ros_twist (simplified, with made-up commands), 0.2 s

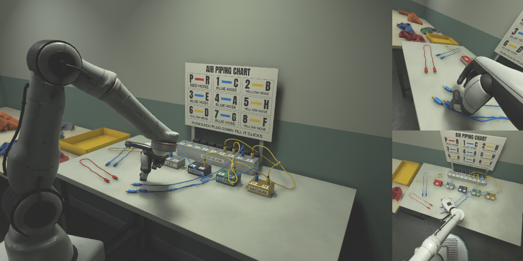R 534 -80 65, 8 34 -94, 92 33 20, 9, tips 24 45 155, 25 89 157, 9 61 105, -14 57 94, -30 55 85. Base. Camera -461 -540 596, 93 22 -30, 24 -97 1

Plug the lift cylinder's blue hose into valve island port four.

twist: {linear: {x: -0.117, y: 0.015, z: -0.020}, angular: {x: 0.44, y: 0.54, z: -0.52}}
gripper: {position: 0.010}
thumb: {thumb_x: 0.000, thumb_y: 0.000, thumb_z: 0.000}
index: {index_x: 0.000, index_y: 0.000, index_z: 0.000}
middle: {middle_x: 0.000, middle_y: 0.000, middle_z: 0.000}
ring: {ring_x: 0.000, ring_y: 0.000, ring_z: 0.000}
little: {little_x: 0.000, little_y: 0.000, little_z: 0.000}
cmd_vel: {linear: {x: 0.000, y: 0.000}, angular: {z: 0.00}}
